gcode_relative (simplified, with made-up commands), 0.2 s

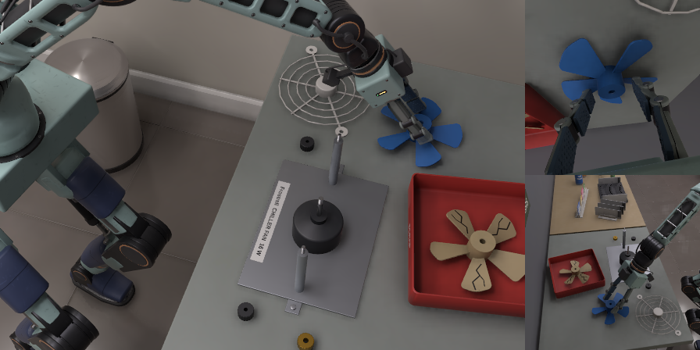R 652 391 44, 50 31 -81, -53 85 0, 61. Base. Camera 822 -453 1018, -29 50 -82, 86 51 0

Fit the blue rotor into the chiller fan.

G91 G1 X0.1 Y0.3 Z-0.4 A0.4 B0.3 C0.5 S28.7
